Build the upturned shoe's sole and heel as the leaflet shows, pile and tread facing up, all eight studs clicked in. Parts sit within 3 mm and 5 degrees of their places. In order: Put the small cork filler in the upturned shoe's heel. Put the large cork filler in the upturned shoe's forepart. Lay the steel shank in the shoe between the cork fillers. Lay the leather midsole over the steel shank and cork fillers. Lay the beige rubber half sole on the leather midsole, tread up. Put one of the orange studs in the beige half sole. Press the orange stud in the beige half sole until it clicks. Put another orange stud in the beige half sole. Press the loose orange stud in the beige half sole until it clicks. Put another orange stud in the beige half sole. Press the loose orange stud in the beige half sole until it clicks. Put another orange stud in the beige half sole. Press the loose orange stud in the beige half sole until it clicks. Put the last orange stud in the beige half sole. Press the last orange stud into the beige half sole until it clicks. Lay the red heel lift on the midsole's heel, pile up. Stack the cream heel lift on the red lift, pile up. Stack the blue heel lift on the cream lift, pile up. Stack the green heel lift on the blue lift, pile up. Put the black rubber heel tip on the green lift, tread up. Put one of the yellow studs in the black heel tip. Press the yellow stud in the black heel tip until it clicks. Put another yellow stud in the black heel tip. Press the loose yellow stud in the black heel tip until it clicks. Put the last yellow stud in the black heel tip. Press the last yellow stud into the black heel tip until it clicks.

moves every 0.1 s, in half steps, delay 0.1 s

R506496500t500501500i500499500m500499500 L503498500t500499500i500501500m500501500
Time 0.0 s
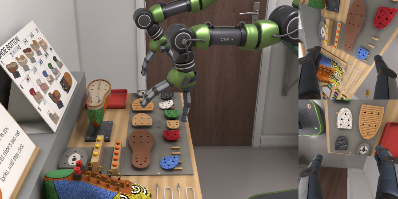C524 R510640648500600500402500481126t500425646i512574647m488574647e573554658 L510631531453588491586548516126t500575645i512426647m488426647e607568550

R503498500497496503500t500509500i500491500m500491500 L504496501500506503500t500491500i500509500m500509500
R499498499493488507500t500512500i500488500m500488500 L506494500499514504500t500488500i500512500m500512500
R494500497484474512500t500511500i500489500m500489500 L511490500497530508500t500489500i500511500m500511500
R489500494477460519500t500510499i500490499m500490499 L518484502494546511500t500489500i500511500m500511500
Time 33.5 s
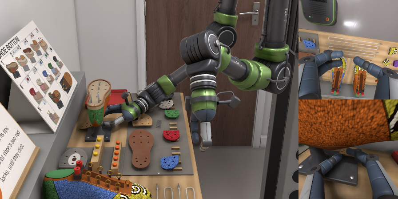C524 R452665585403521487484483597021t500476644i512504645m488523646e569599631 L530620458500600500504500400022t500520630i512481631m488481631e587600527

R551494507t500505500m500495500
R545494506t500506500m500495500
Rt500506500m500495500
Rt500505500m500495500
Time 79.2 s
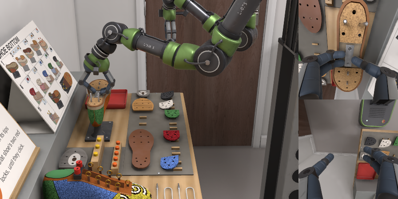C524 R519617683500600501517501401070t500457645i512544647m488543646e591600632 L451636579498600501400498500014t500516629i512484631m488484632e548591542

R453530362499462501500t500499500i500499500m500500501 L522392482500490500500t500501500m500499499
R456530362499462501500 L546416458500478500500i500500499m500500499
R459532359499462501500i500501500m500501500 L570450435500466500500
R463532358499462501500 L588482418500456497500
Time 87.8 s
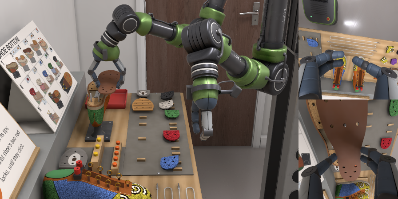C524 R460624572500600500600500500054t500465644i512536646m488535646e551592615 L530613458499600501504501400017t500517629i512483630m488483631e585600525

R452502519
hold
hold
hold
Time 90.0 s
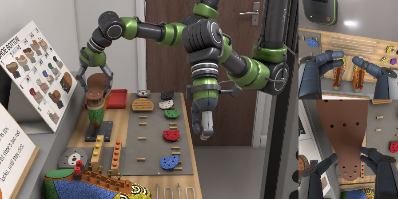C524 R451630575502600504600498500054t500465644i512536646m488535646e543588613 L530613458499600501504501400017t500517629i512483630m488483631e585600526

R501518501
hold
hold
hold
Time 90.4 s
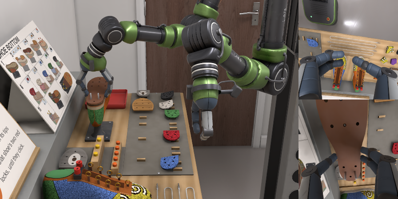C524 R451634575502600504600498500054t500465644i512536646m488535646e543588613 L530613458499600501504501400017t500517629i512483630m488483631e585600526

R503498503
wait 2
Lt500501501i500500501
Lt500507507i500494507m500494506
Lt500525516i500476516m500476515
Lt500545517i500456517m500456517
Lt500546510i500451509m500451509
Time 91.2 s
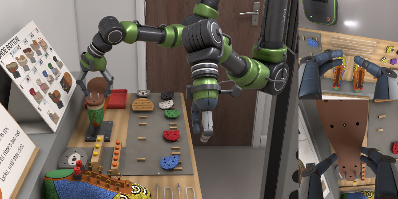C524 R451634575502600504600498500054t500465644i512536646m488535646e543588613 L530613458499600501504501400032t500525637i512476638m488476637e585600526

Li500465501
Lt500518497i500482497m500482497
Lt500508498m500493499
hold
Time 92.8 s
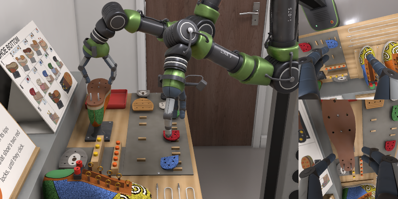C524 R455621578501600504600499493064t500460645i512541646m488540646e545589614 L514622494500600499468500405092t500555646i512445647m488445647e597600527

R599498591500550500500 L465528639503538500500t500502500m500499500
R602502594500550500500 L468528639503538500500
R599502594500550500500 L469528641503540500500
R594502598501550501500 L472528641503540503500
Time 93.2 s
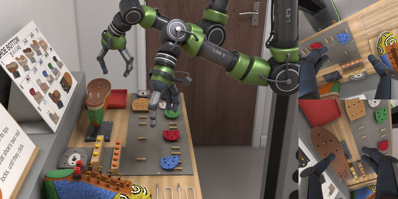C524 R470620592502600503595499468065t500459646i512541646m488540646e557595621 L507626516500600499449500414099t500559645i512442647m488442647e597600524

R589500601501550501500 L476528642503538503500
R580498606500550500500 L481528641503538500500
R573496610500550500500 L482528643503538500500
R564494619500550500500 L481528641503538500500
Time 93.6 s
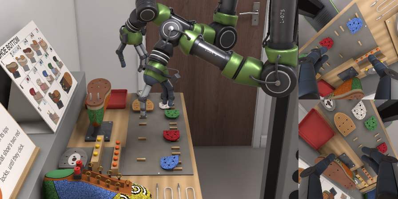C524 R484620608501600502583500444065t500459646i512541646m488540646e570599629 L503631538500600499432499427099t500559645i512442647m488442647e592600522

R559492621500550500500 L481528641503538500500
R556490624500550500500 L481528641501538501500
R554490623501550501500 L481528641501538501500
R553490624503548500500 L481528641501538501500
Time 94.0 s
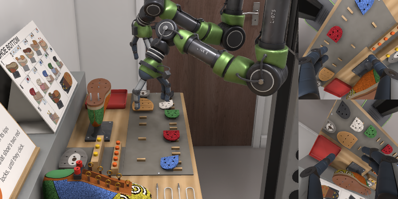C524 R493618627501600500564499423065t500459646i512540646m488540646e578600634 L499636561500600500418500443099t500559645i512442647m488442647e584600525

R554488625503548500500 L481528641503538500500
R556488627501548501500 L481528641503538500500
R557488628501548501500 L482528640503538500500
R560490628501544501500 L482528640503538500500
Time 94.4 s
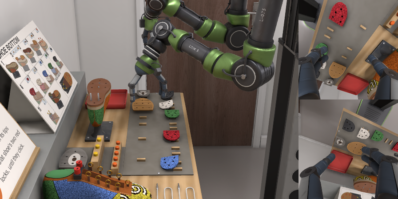C524 R501617647501600500542500409065t500459646i512540646m488540646e585600635 L496640583500600500408499461099t500559645i512442647m488442647e576600533

R561490630500540500500 L482526640501538501500
R564488630500536500500 L481528638501538501500
R564488627501534499500 L481534635501538501500
R566488628503530500500 L484554619501534499500
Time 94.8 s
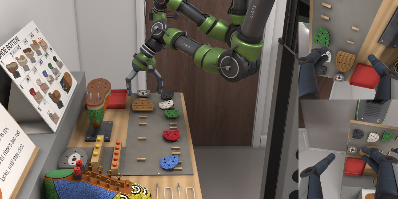C524 R510615667500600499520499402065t500459646i512540646m488540646e588600634 L493645605499600500402499481099t500559645i512442647m488442647e567597544

R566488626503526500500 L488572595501530499500
R564488624503522500500 L493578559503520500500
R563488617503518500500 L497570528
R555488597503514500500 L498546507
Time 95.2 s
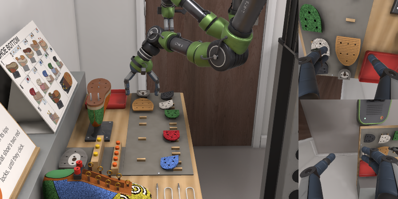C524 R520614688500600499504499400065t500459646i512540646m488540646e586600634 L490655622500600500400500498099t500559645i512442647m488442647e561592555

R544490574503510500500 L501524499501502501500
R527494546
hold
R507498507
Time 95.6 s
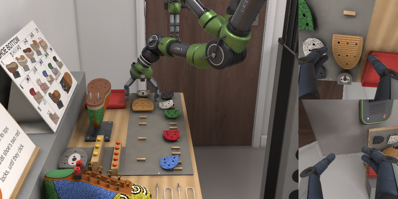C524 R527612702500600500498500400065t500459646i512540646m488540646e583600636 L490661624500600500400500501099t500559645i512442647m488442647e560592556

hold
hold
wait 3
R501500496 L500498494
R502500493
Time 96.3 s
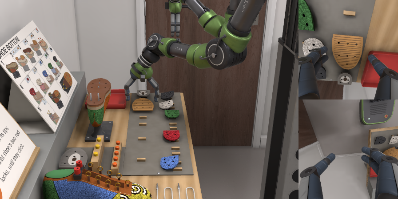C524 R528612703500600500497500400065t500459646i512540646m488540646e583600636 L490661624500600500400500501099t500559645i512442647m488442647e560592556

hold
R501498496
hold
hold
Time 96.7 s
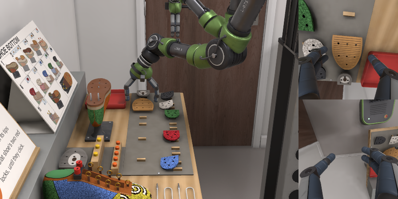C524 R528612702500600500497500400065t500459646i512540646m488540646e584600636 L490661623500600500400500501099t500559645i512442647m488442647e560592556

L504514499
L504530499
R503498497 L506540497
L506540497
L504528499
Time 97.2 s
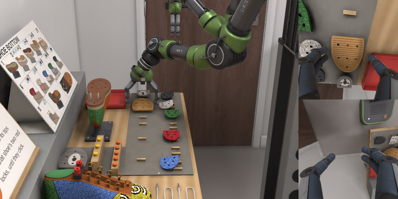C524 R528612702500600500497500400065t500459646i512540646m488540646e583600636 L490665623500600500400500501099t500559645i512442647m488442647e560592556

hold
L501504499
hold
hold
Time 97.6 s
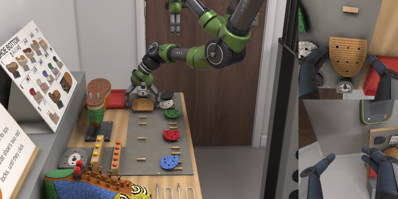C524 R528612702500600500497500400065t500459646i512540646m488540646e584600636 L490668623500600500400500501099t500559645i512442647m488442647e560591557

Lt500495500i500504500m500505500
hold
Lt500495500i500504500m500505500
Lt500495500i500504500m500505500
Lt500495500i500504500m500505500
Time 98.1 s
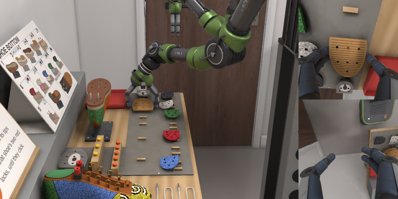C524 R528612702500600500497500400065t500459646i512540646m488540646e584600636 L490668623500600500400500501090t500554645i512446647m488447647e560591557

Lt500495500i500504500m500505500
Lt500499500i500505500m500501500
Lt500495500i500503500m500504500
Lt500485500i500510500m500512500
Lt500475498i500517500m500519500
L503484497t500473497i500520499m500521499
L501460496t500473497i500522499m500523499
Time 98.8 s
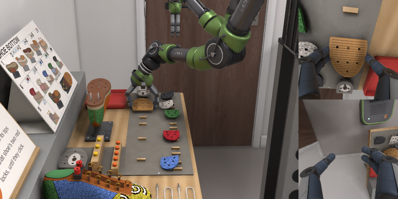C524 R528612702500600500497500400065t500459646i512540646m488540646e584600636 L490668623500600500400500501082t500549645i512449647m488450646e560591557

L500432489
L498408477
L495392460
L490382443
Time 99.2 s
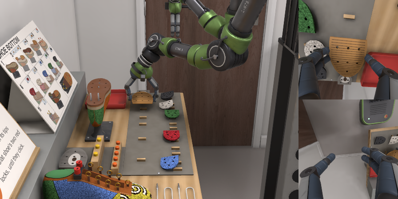C524 R528612702500600500497500400065t500459646i512540646m488540646e584600636 L490658621499600501400499501082t500549645i512449647m488450646e561593554

L484378432
L479378423
L462388423
L436404425500500500500
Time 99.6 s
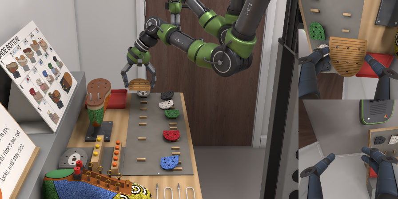C524 R528612702500600500497500400065t500459646i512540646m488540646e584600636 L487639611499600501400499501082t500549645i512449647m488450646e563595548

L408430436
L382460450
L371484461
L365500469
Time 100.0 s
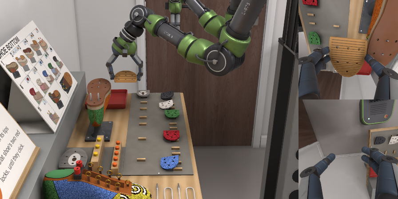C524 R528612702500600500497500400065t500459646i512540646m488540646e583600636 L473629601500600501400500501082t500549645i512449647m488450646e557594548

L377504474
L401504478
L432502485
hold
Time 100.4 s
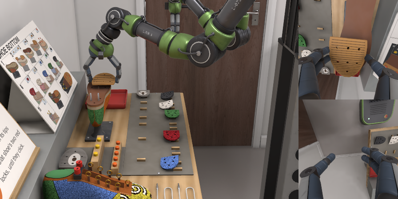C524 R528612702500600500497500400065t500459646i512540646m488540646e584600636 L453629598500600501400500501082t500549645i512449647m488450646e544587551

L486500494
hold
hold
hold
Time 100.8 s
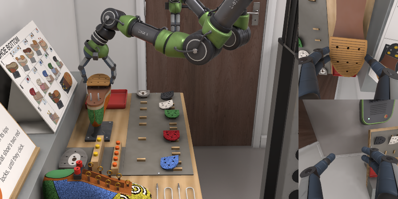C524 R528612702500600500497500400065t500459646i512540646m488540646e584600636 L450630597500600501400500501082t500549645i512449647m488450646e541586551

L503504497503498500500
L503508497
L503510497503498500500
L503510497
L501510499
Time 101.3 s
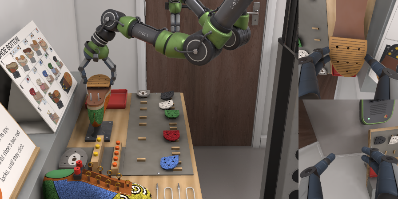C524 R528612702500600500497500400065t500459646i512540646m488540646e584600636 L450631597500600502400500500082t500549645i512449647m488450646e542586551

L501512499
L501510499
hold
hold
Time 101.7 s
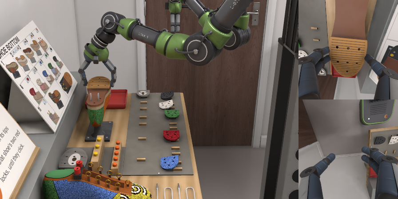C524 R528612702500600500497500400065t500459646i512540646m488540646e584600636 L450633597500600502400500500082t500549645i512449647m488450646e542586551

hold
Lt500480498i500517499m500518499
Lt500493500i500506500m500506500
Lt500501500i500499500m500499500
Lt500502500i500498500m500498500
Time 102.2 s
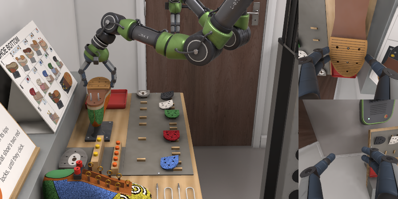C524 R528612702500600500497500400065t500459646i512540646m488540646e584600636 L450633597500600502400500500083t500550645i512449646m488449646e542586551

Lt500503500i500497500m500497500
Lt500504500i500496500m500496500
Lt500507500i500495500m500495500
Lt500505500i500498500m500498500
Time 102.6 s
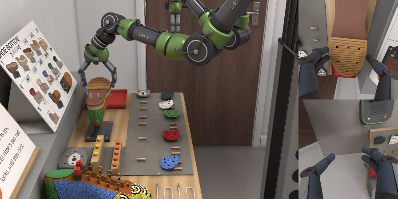C524 R528612702500600500497500400065t500459646i512540646m488540646e584600636 L450633597500600502400500500091t500553645i512445647m488446646e542586551

Lt500502500
Li500501500
Li500501500
hold
L503496497
L503486497
L503474497
L503468497
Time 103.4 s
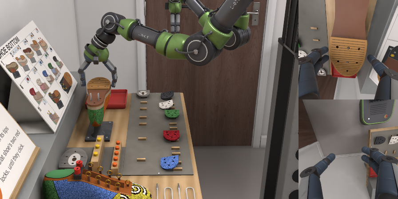C524 R528612702500600500497500400065t500459646i512540646m488540646e584600636 L450633597500600502400500500095t500557645i512444646m488444646e542586551

L501470499
L501480499
L501488499
hold
